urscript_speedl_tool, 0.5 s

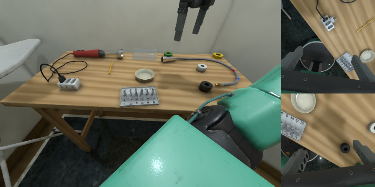R 166 107 410, 0 100 0, 75 0 67, 110. L -297 -6 351, 0 100 0, 75 0 67, 110. Camera 332, 0 71 71, 100 0 0

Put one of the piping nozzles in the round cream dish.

speedl(in_tool([0.001, 0.000, 0.078, 0.00, 0.00, 0.00]), a=5) # right
rq_move(0) # right
speedl(in_tool([0.000, -0.001, 0.076, 0.00, 0.00, 0.00]), a=5) # left
rq_move(0) # left
